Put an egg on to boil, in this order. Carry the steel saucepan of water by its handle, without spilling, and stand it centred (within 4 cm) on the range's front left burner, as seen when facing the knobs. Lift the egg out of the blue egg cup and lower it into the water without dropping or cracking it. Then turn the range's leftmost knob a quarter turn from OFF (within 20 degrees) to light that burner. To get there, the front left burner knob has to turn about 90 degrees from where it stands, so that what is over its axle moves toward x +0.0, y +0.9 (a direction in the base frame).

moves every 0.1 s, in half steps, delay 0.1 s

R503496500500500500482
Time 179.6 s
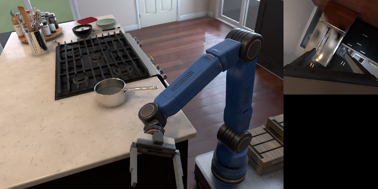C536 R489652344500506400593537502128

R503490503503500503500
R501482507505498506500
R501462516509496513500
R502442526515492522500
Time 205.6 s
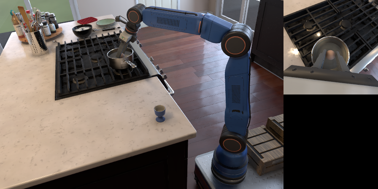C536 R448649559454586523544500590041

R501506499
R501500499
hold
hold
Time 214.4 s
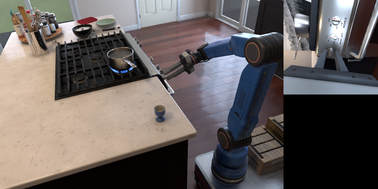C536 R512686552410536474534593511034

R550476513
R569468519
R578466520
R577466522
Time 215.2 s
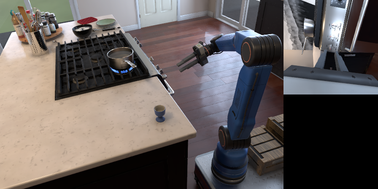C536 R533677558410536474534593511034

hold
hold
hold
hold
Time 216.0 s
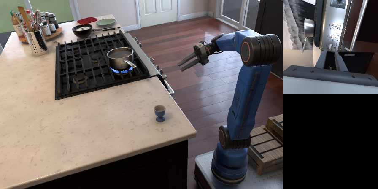C536 R534677559411536474534593512034

hold
hold
hold
hold
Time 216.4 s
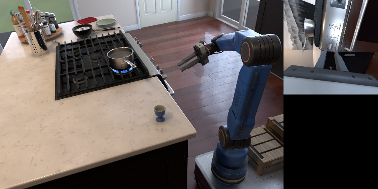C536 R534677559411536474534593512034

hold
hold
hold
hold
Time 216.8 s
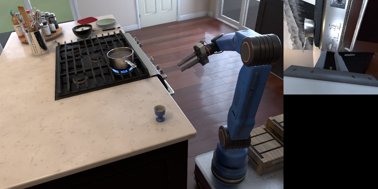C536 R534677559411536474534593512034

done
